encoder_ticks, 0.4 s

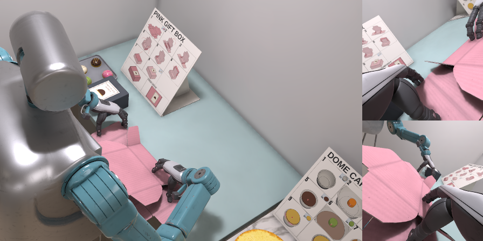R joints 21 19 -23 86 70 -78 -55, 393 -93 22, -20 23 -95, 25 95 18, 96, tips 15 -16 120, 21 100 125, 4 107 125. L joints 0 35 -21 113 29 -54 21, 402 203 18, -2 -21 -98, -98 22 -2, 84, tips 15 3 124, 21 -97 126, 4 -95 125. Torso joints 364. Base. Camera -250 -691 1319, 50 44 -74, 74 -66 11
2284,2259,1789,3024,2844,1159,1424,96,15,-16,120,21,100,125,4,107,125,2053,2445,1814,3333,2380,1434,2289,84,15,3,124,21,-97,126,4,-95,125,364,0,0,2048

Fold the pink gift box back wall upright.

2311,2242,1841,2893,2956,1124,1384,96,15,-16,120,21,90,127,4,106,125,2060,2444,1807,3316,2391,1417,2289,81,15,3,124,21,-97,126,3,-90,126,363,0,0,2048
